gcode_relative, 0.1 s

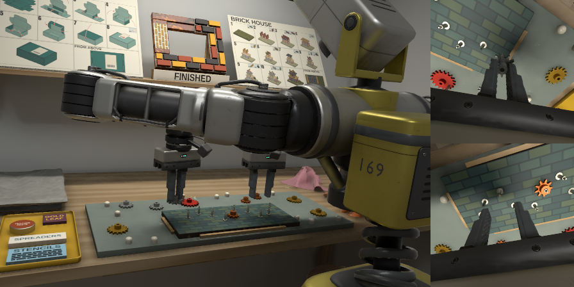R 365 -18 96, 0 0 -100, 8 100 0, 37. L 395 220 97, 1 0 -100, -22 98 0, 14. Base. Camera -444 549 404, 87 -45 -18, -44 -89 9

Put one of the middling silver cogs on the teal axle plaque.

T1 G91 G1 X-1.0 Y-21.6 Z0.0 A-0.4 B0.0 C0.5 S37.5
T2 G91 G1 X-4.6 Y-16.9 Z-0.3 A0.1 B0.4 C1.1 S0.1
